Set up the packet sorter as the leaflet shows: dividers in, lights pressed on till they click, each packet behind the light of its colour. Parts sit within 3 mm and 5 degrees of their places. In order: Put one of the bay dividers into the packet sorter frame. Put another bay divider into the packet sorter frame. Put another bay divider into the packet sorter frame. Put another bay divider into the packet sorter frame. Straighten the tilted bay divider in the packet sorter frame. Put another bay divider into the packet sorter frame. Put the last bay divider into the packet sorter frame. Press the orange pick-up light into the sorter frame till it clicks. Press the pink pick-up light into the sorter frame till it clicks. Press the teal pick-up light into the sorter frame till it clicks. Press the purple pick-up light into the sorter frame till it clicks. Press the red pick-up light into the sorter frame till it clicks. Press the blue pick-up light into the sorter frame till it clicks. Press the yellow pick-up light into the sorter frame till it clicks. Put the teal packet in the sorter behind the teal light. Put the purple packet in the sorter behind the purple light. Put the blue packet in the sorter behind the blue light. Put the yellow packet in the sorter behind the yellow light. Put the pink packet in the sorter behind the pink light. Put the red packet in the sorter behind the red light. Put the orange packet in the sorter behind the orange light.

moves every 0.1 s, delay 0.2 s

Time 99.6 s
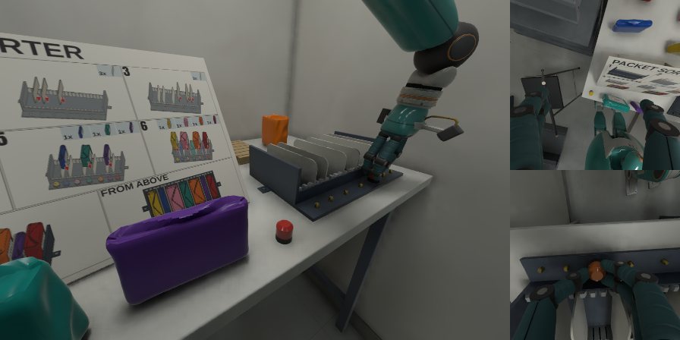C523 R570540342489599511415497447013t500485644i512515646m488515646e518436330 L397460268500600500570500572126t500575645i512426647m488426647e395432199 E455524

hold
Rt500522489i500481492m500482493
R499497501t500509497i500493498m500493498
R499484501t500499500i500501500m500501500
R499468502t500498500i500502500m500502500
R498451506500499500500t500497500i500502500m500504500
R496446512t500494500i500506500m500506500
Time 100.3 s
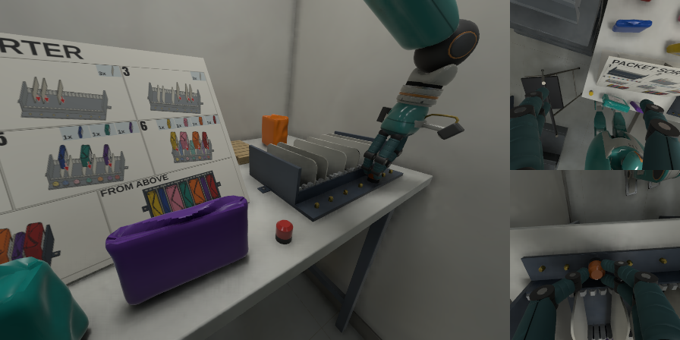C523 R570538342489599511415497447015t500484645i512517647m488515646e517435329 L397460268500600500569500572126t500575645i512426647m488426647e395432199 E455524

R490459532498499498500t500494501m500505500
R485477551497499497500t500495501m500504501
R482491561497499497500i500502500
R481497563498499497500
R481500562498499497500m500501500
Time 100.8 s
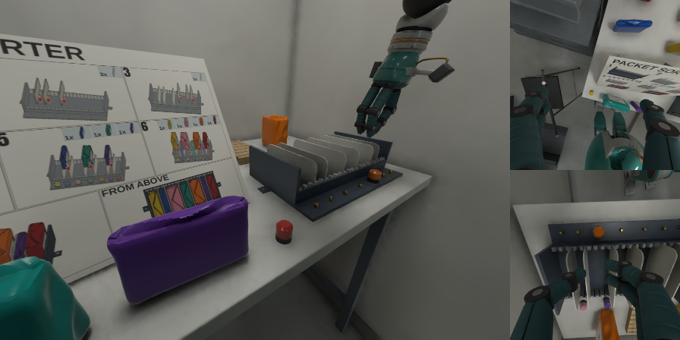C523 R566516355492599509416498446027t500478645i512522646m488521646e510427321 L397460268500600500569500572126t500575645i512426647m488426647e395432200 E455524

R480501562498499498500t500499500
R481501561498499498500
R482501558498499498500
R484510552499499498500
R487522545499499498500
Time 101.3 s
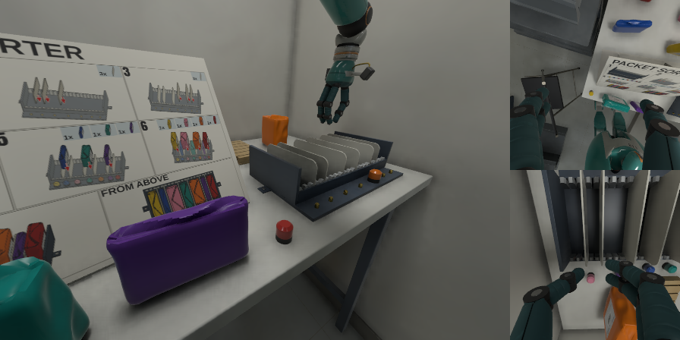C523 R555515388497600503417499444030t500476645i512523646m488523647e512441329 L397460268500600500569500572126t500575645i512426647m488426647e395432199 E455524

R491530531
R497534514
R500526504
R500512500
hold
